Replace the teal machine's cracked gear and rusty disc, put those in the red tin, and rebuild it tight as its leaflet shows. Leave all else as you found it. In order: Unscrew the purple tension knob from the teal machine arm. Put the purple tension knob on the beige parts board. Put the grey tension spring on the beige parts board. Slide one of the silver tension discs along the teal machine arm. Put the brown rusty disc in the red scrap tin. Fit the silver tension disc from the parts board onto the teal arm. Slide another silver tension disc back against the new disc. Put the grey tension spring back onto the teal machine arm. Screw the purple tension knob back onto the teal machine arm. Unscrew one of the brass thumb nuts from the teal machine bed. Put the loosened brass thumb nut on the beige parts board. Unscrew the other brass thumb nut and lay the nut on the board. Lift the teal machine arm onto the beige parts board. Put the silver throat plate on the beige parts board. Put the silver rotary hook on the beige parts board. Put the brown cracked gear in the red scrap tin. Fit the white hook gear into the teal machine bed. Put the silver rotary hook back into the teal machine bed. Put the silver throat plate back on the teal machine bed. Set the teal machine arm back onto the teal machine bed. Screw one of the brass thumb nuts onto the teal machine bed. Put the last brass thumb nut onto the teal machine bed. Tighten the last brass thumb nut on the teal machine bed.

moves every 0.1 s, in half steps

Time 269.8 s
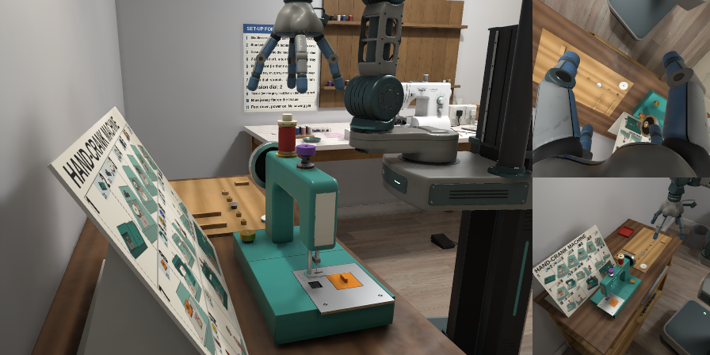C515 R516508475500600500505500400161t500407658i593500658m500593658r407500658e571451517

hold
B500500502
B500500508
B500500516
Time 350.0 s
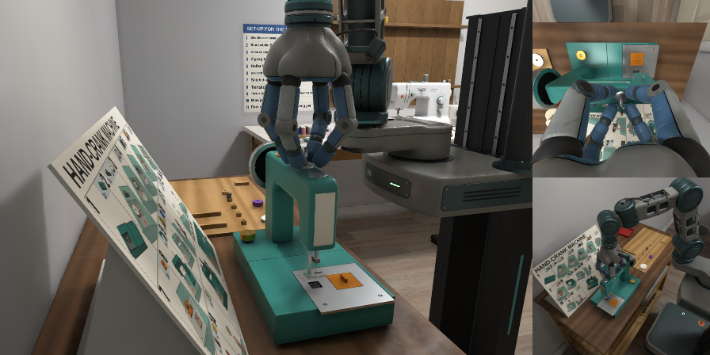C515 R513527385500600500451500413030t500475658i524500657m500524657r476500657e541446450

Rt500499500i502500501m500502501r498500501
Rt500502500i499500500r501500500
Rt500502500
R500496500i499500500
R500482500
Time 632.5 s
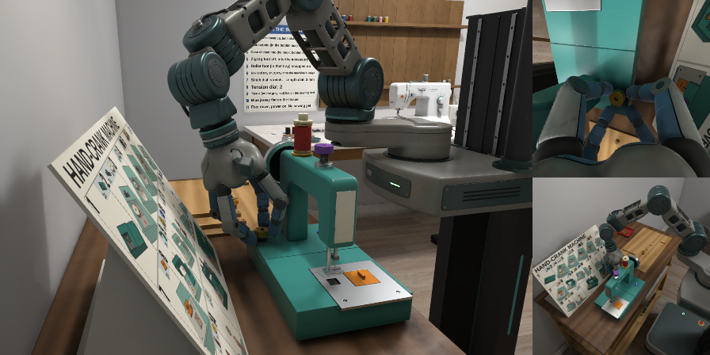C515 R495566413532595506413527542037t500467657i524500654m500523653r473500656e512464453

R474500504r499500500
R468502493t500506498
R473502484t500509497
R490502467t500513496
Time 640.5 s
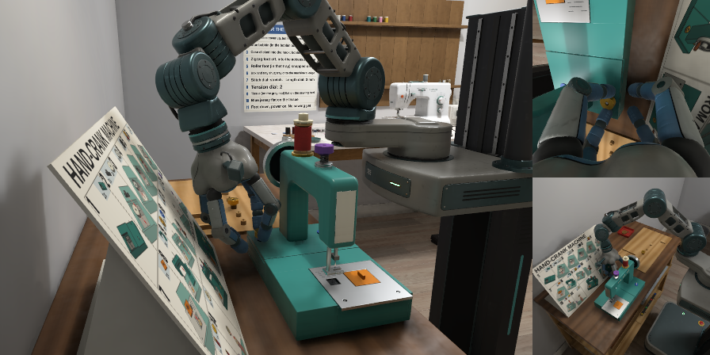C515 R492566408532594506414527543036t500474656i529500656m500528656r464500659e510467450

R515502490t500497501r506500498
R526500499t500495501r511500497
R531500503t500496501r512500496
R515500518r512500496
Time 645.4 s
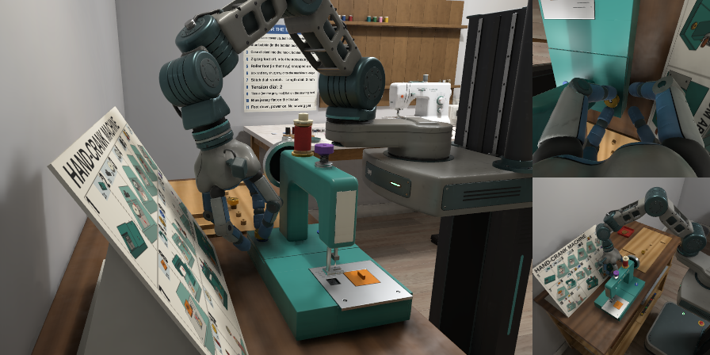C515 R494565409533594506414527542035t500477654i530500657m500530657r469500657e510465451

R482484500496504511500t500495501r496500500
R476462502493504511500t500494501
R471442503t500493502r499500500
R465430517500500503500t500493502i501500500m500502500
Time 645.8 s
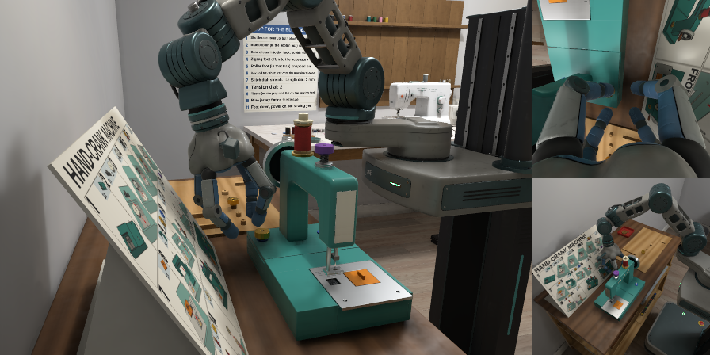C515 R488558410527596502413524544045t500470656i534500657m500533657r465500657e512461455

R463428531i501500501
R467440557t500497501i501500501e499484548
R473462586e502484564
R477480603i501500500e507484573
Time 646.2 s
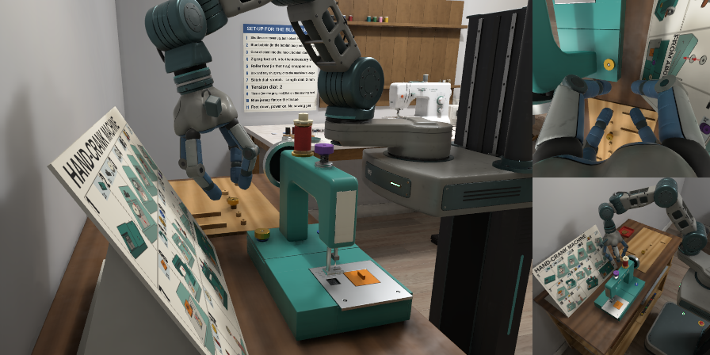C515 R482546421526597502413523543051t500465657i535500658m500535657r465500657e513457465

R481488605t500497500i503500500m500503500r497500500
R482496596500486503500t500488500i512500500m500513500r488500500
R481504586498468507500
R487514574498452513500i509500500
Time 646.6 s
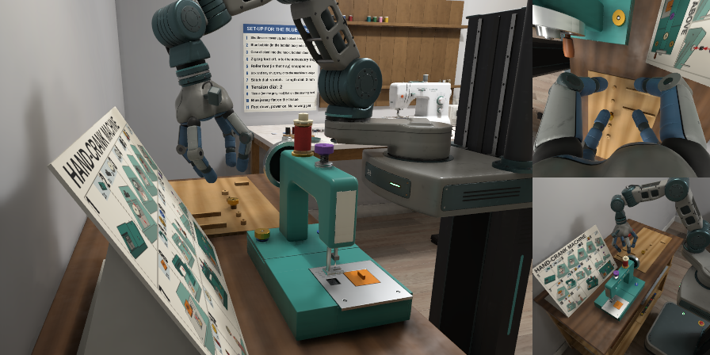C515 R478545442524597504408521533069t500456657i543500658m500544657r456500658e516455478

R490518563496440517500m500504500
R501518560496436519500
R511516559496434519500
R519512560497434518500
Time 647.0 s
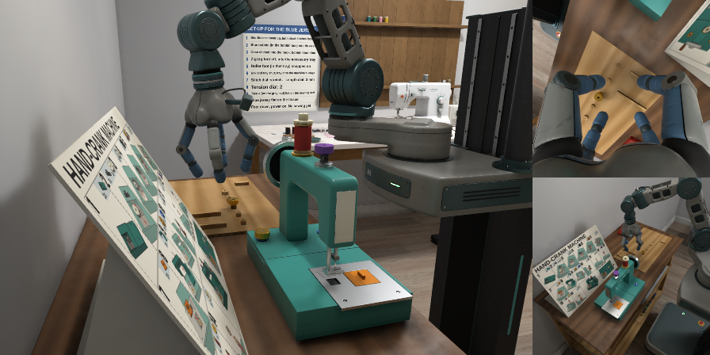C515 R477548454511599507401511495076t500453657i547500658m500547657r453500657e525451487

R525508560497434518500
R526506562496434517500
R527508563496434517500
R528510560496436517500
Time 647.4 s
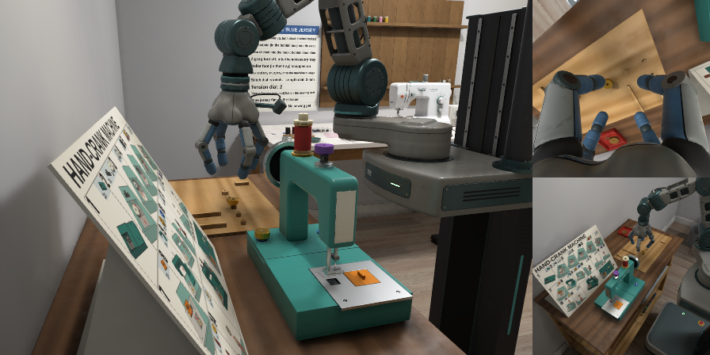C515 R482551468492600504417496444076t500453657i547500658m500547657r453500657e537446499

R527514556496438517500
R519528544496454511500
R511546525497476505500
R503556510500492503500
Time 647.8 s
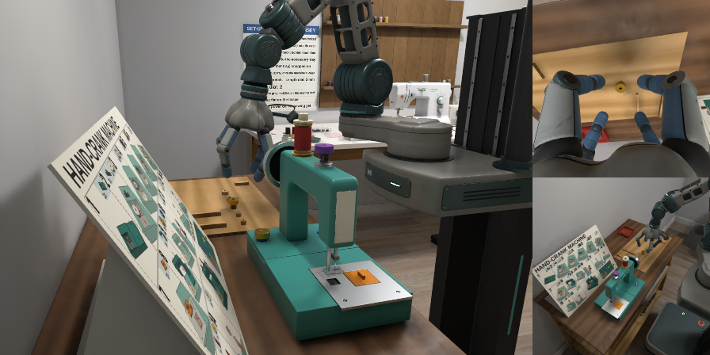C515 R486557477483599497441488420076t500453657i547500658m500547657r453500657e544445506

R503552503500498500500
R503534500
R500514500500500500500
R500502500
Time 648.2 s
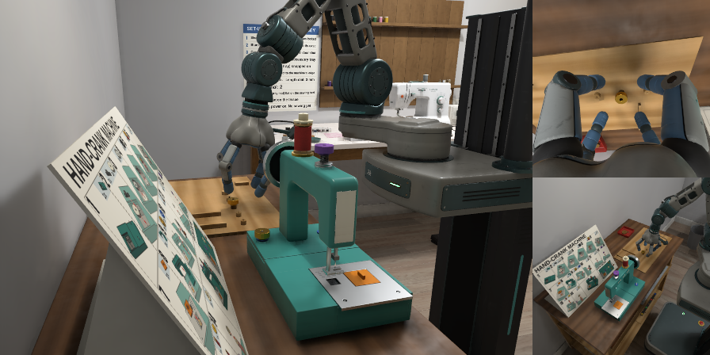C515 R486564478483599497442488419076t500453657i547500658m500547657r453500657e539447504

hold
Rt500502500i497500500m500498500r502500500
R497510500t500512500i488500500m500489500r512500500
R496524498m500489500
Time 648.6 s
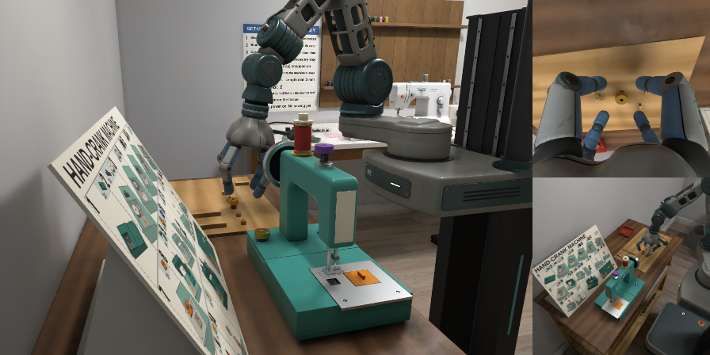C515 R486565478483598497442488419070t500456657i544500658m500545657r455500658e539447504

R496530498t500502499i495500499m500496499r504500499
R497528500t500501500i498500500m500499500r501500500
R498524501t500502500i496500499m500497500r503500499e489514496
R500522500t500509498i489500497m500489498r512500497
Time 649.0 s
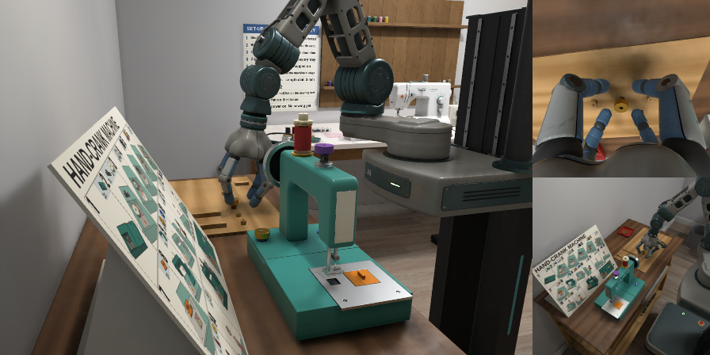C515 R485572478483599497442488419055t500463657i536500657m500538657r463500657e535450501

R501514502t500512496i482500494m500483495r518500494
Rt500499500i501500500m500501500r499500500
Rt500495502i507500503m500505502r493500503
Rt500496503i506500504m500506503
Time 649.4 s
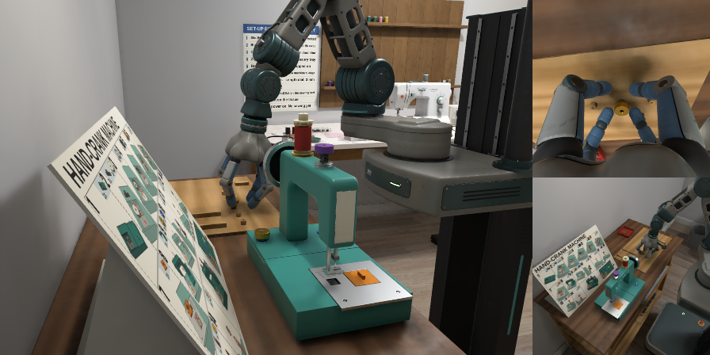C515 R486573478483599497442488419050t500465657i532500657m500534657r466500657e534451501

Rt500509502i492500502
Rt500511500i489500500
Rt500513500i489500500
Rt500502498i496500498m500492498r507500498
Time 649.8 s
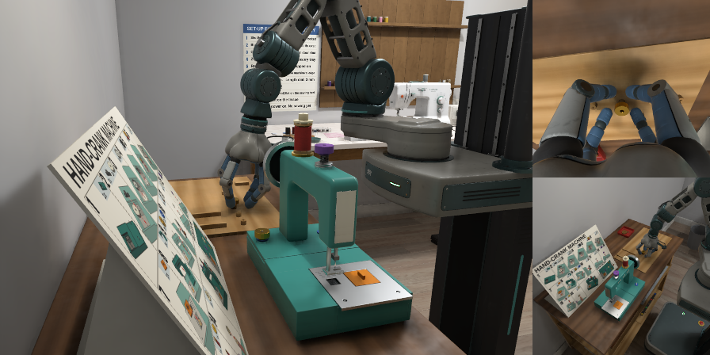C515 R486573478483599497442488419039t500478658i522500658m500536658r464500658e534451501

Rt500501500i499500500m500498500r502500500
Rt500503500i498500500m500487500r512500500
Rt500503501m500489501r511500501
Rt500503500m500488500r512500500
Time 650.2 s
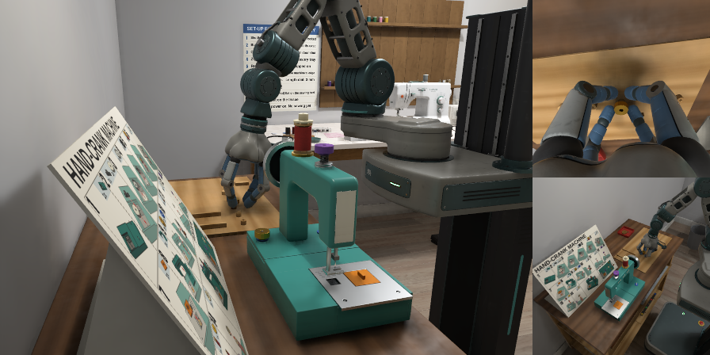C515 R485573478483598497442488419030t500480658i520500657m500528659r471500659e534451501

Rt500502498i495500498m500495497r504500497
Rt500506496i489500494m500489493r511500493
Rt500509495i485500492m500484490r516500491
Rm500483491r517500492
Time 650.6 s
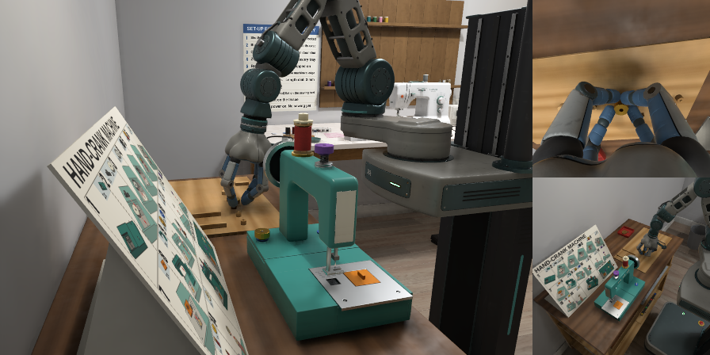C515 R485573478483598497442488419022t500486653i509500652m500527657r473500657e534451501

hold
hold
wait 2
R502498499
R502488499
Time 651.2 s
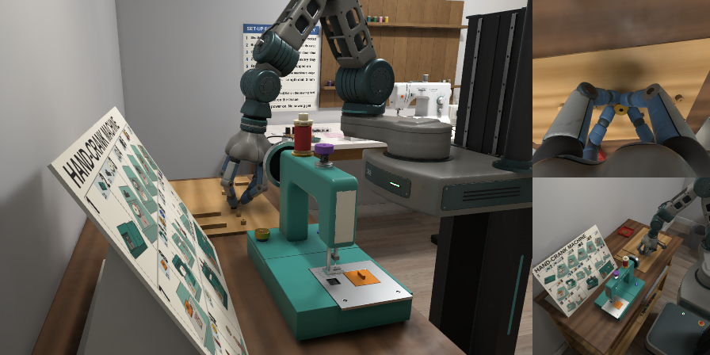C515 R485573478483599497442488419021t500487653i508500651m500527657r473500657e534451501

R500474500
R501450502
R506432498
R531436490
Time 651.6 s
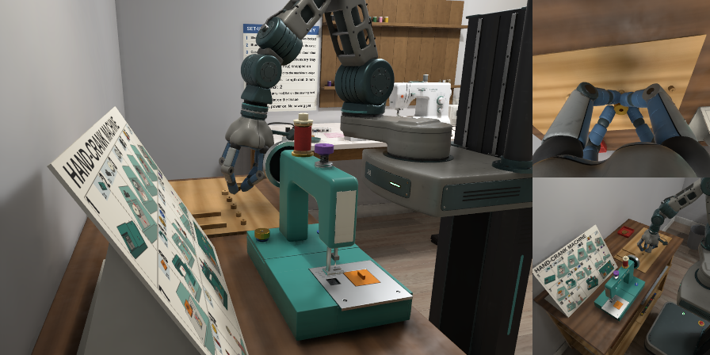C515 R486563478483598497442488419021t500487653i508500651m500527657r473500657e540447505

R555452482
R579470473
R595482467
R602488466e555494522
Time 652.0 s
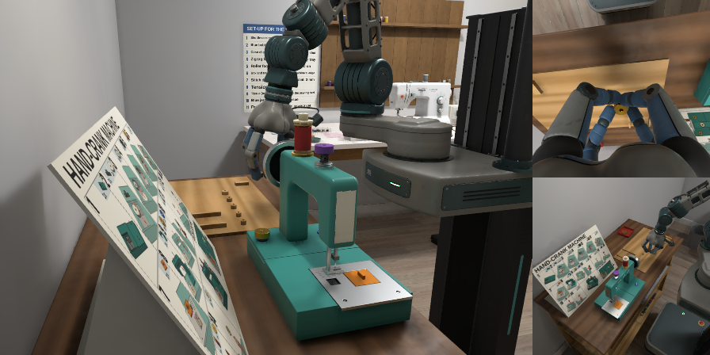C515 R502556472482598497442487419021t500487653i508500651m500527657r473500657e553443509

R602488466e551498523
R599490459
R585492446
R569496426
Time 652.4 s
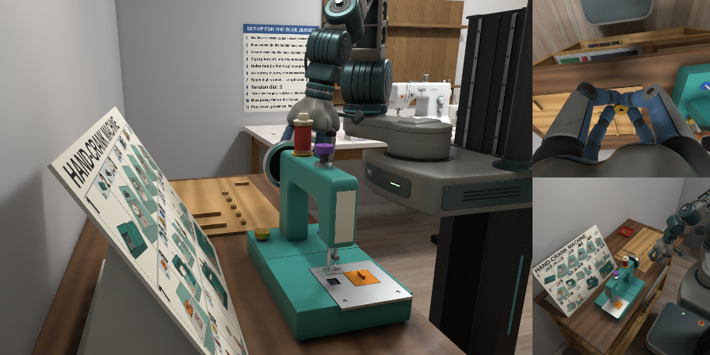C515 R522554463482598497442487419021t500487653i508500651m500527657r473500657e560442512

R553500411
R543506399
R538508397e471508417
R537508398e473508413
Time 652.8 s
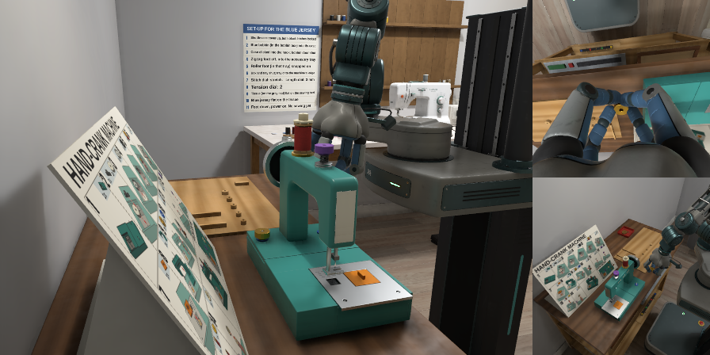C515 R532554443483598498442488419021t500487653i508500651m500527657r473500657e555444498

R531510403
R514510420
R495508439
R477510451
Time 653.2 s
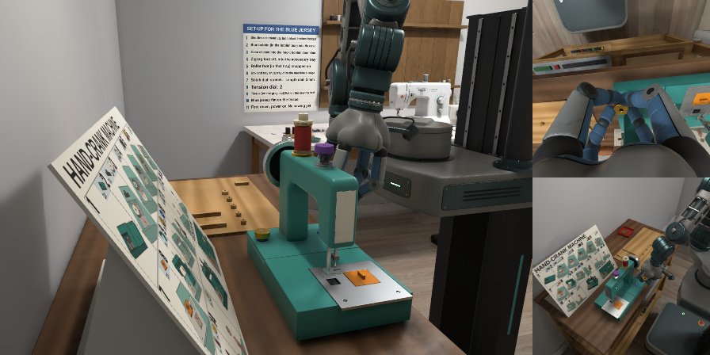C515 R535556426483599498442488419021t500487653i508500651m500527657r473500657e552446482

R471512459
R477518473
R486520486
R493514495
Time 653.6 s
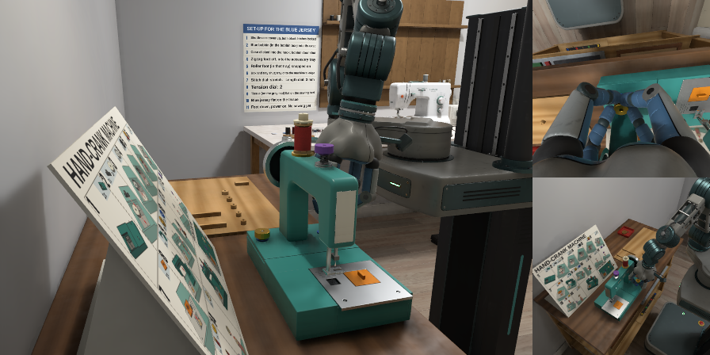C515 R530560419483599498442488419021t500487653i508500651m500527657r473500657e549449475

hold
hold
hold
hold
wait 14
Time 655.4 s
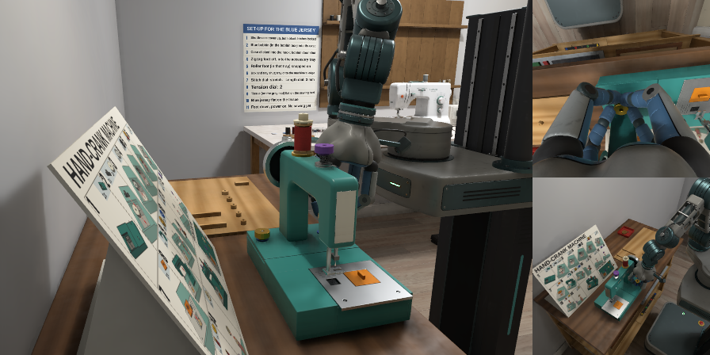C515 R530561419483599497442488419021t500487653i508500651m500527657r473500657e549449474

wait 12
R497502500
R496504498
R493508498
R493510498
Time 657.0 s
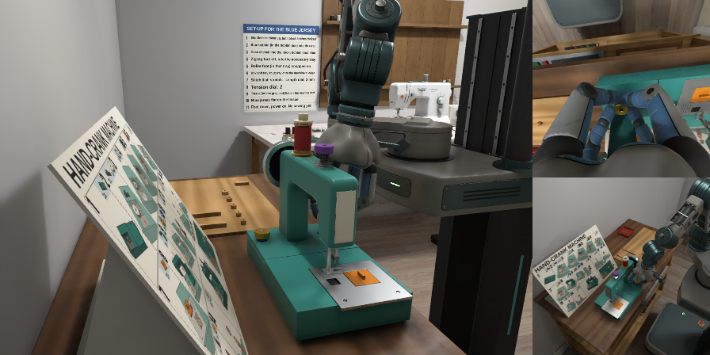C515 R529562419483598497442488419021t500487653i508500651m500527657r473500657e549449474

R497510500
R500510500
R500512500
R500512500
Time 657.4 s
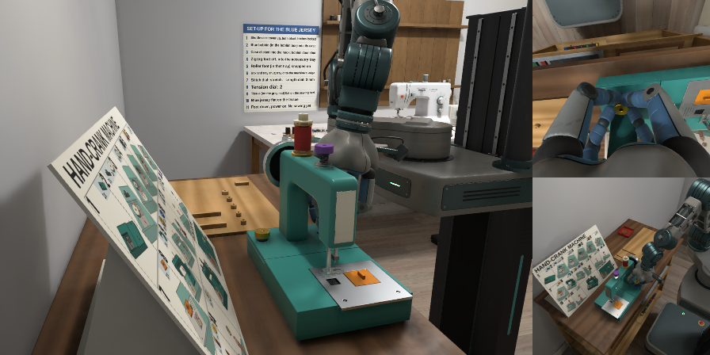C515 R529564419483598497442488419021t500487653i508500651m500527657r473500657e549450472

hold
hold
R502500499
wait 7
Rt500499500i500500499m500488494r512500494
Rt500489503i513500504m500497498r503500498
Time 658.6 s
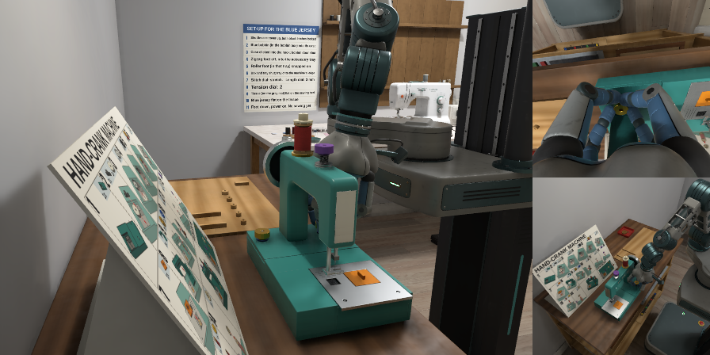C515 R528565419483599497442488419022t500486653i509500651m500527656r473500657e548451471

Rt500480504i524500506m500507500r494500500
Rt500480504i525500506m500509501r492500501
Rm500509501r492500501
Rm500505501
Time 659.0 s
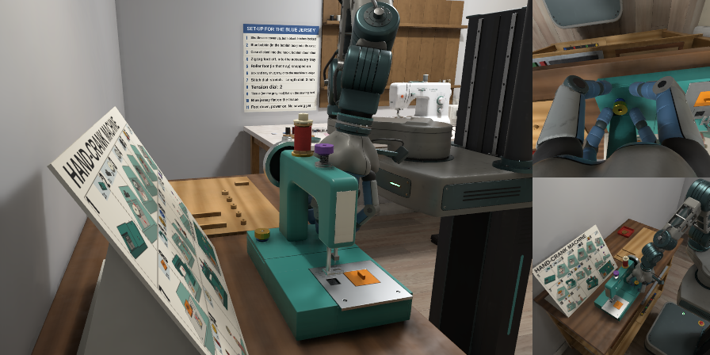C515 R529565419483599497442488419051t500465658i532500657m500535657r465500657e548451472

Ri507500501r498500501
Ri506500501
Ri506500501m500499500r501500500
hold
R507498502i505500501
R518492506
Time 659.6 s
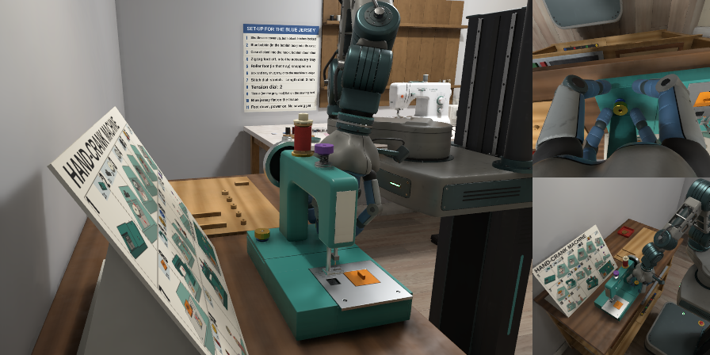C515 R529564419483599497442488419052t500465658i537500658m500535657r464500658e549450472

R528488508i501500500
R532488507498498501500t500498500m500502500r498500500
R533496501500494503500t500486500i511500500m500514500r486500500
R533504496500492503500t500474500i523500500m500526500r474500500
